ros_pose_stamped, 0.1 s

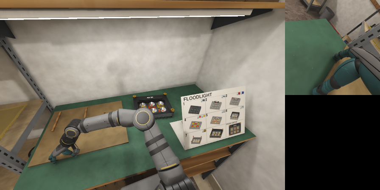R 377 432 12, -1 0 -100, -4 100 0, 81, tips 18 -8 104, 17 89 104, 6 92 104. Base. Camera 21 133 619, 75 -25 -62, -31 -95 0
pose: {position: {x: 0.3772, y: 0.4325, z: 0.0124}, orientation: {x: 0.022, y: -1.000, z: -0.002, w: 0.003}}
gripper: {position: 0.0806}
thumb: {thumb_x: 0.0177, thumb_y: -0.0079, thumb_z: 0.1040}
index: {index_x: 0.0174, index_y: 0.0894, index_z: 0.1041}
middle: {middle_x: 0.0065, middle_y: 0.0921, middle_z: 0.1044}
base: {forward: 0.0000, left: 0.0000, turn_left: 0.000}

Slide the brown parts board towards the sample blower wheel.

pose: {position: {x: 0.4045, y: 0.4185, z: 0.0125}, orientation: {x: 0.020, y: -1.000, z: -0.001, w: 0.001}}
gripper: {position: 0.0803}
thumb: {thumb_x: 0.0082, thumb_y: -0.0127, thumb_z: 0.1021}
index: {index_x: 0.0173, index_y: 0.0896, index_z: 0.1042}
middle: {middle_x: 0.0019, middle_y: 0.0860, middle_z: 0.1060}
